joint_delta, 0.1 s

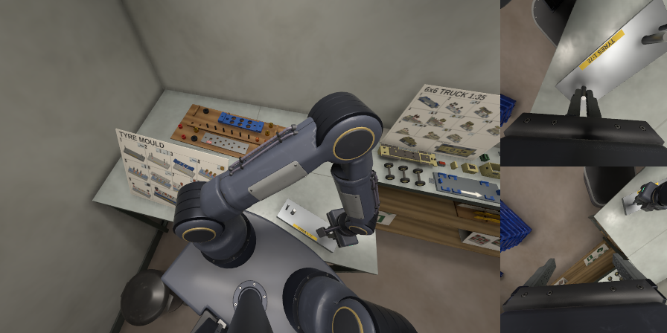R joints -16 -3 -39 97 -21 78 -3, 331 -431 1157, 1 0 -100, 29 96 0, 110. L joints -46 68 6 101 -37 32 40, 293 -135 837, -1 0 -100, 71 71 0, 10. Torso joints 579. Base. Head 35 61. Camera 25 35 1574, 39 27 -88, 57 -82 0

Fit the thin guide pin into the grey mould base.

L499500500499501501501540 B500500500 E499499
